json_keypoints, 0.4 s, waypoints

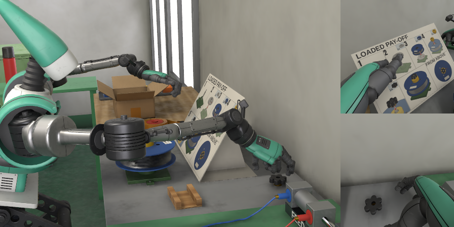R 753 -272 79, 27 35 -90, 80 -60 1, 78, tips 15 0 124, 24 93 125, 6 94 125, -10 40 66, -22 39 60. L 555 207 195, 11 -48 -87, -92 29 -27, 0, tips 64 -96 80, 23 -80 105, 5 -84 111, -14 -78 106, -32 -69 91. Base. Camera 149 -1483 629, 23 93 -27, 97 -25 -4
{"right": {"points": [720.4, -314.6, 186.1, 713.8, -242.9, 78.2, 792.5, -301.9, 79.1], "thumb": [14.9, -0.2, 124.4], "index": [24.3, 92.8, 125.3], "middle": [6.2, 93.5, 125.0], "ring": [-9.8, 40.0, 65.7], "little": [-21.7, 38.8, 59.5]}, "left": {"points": [541.7, 264.7, 299.1, 545.7, 210.1, 191.9, 564.1, 204.3, 197.4], "thumb": [64.2, -95.5, 80.1], "index": [22.5, -79.8, 104.5], "middle": [4.7, -83.8, 111.5], "ring": [-13.6, -77.9, 105.7], "little": [-31.9, -68.7, 90.8]}, "base": [0.0, 0.0, 0.000]}

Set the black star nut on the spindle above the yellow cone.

{"right": {"points": [728.3, -313.6, 179.4, 725.7, -241.6, 71.4, 802.0, -304.2, 72.9], "thumb": [15.4, 0.7, 124.4], "index": [24.3, 92.7, 125.3], "middle": [5.5, 93.5, 125.7], "ring": [-9.9, 40.4, 65.3], "little": [-21.5, 38.8, 59.6]}, "left": {"points": [541.2, 264.8, 299.3, 545.2, 210.0, 192.2, 563.6, 204.2, 197.7], "thumb": [64.3, -95.5, 80.1], "index": [22.5, -79.9, 104.6], "middle": [4.6, -83.9, 111.5], "ring": [-13.6, -77.8, 105.2], "little": [-31.9, -68.8, 90.7]}, "base": [0.2, 0.0, 0.000]}
